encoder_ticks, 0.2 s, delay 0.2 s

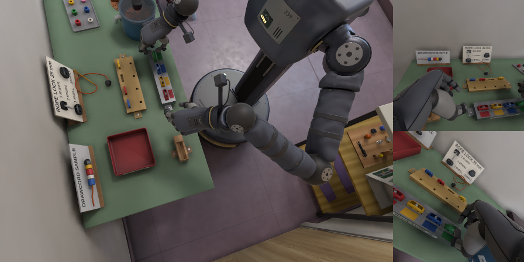R joints 72 51 -79 133 -137 99 -88, 458 -181 54, 0 0 -100, 96 -28 0, 4, tips 18 33 106, 18 61 108, 6 44 73, -10 41 64, -21 39 58. L joints 54 44 -47 117 62 -64 67, 526 62 133, -7 -64 -77, -99 11 0, 16, tips 15 -26 124, 15 -69 126, 6 -44 74, -10 -40 66, -21 -39 59. Torso joints 635. Base. Camera 708 272 812, -28 -16 -95, -82 55 15
2870,2626,1153,3566,486,3173,1051,4,18,33,106,18,61,108,6,44,73,-10,41,64,-21,39,58,2657,2551,1515,3382,2753,1325,2815,16,15,-26,124,15,-69,126,6,-44,74,-10,-40,66,-21,-39,59,635,0,0,2048

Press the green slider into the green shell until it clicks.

2866,2626,1149,3564,480,3170,1052,0,18,37,106,19,52,107,7,43,75,-10,40,66,-21,39,60,2657,2551,1515,3382,2753,1325,2815,16,15,-26,124,15,-68,126,6,-44,73,-10,-40,66,-21,-39,59,635,0,0,2048
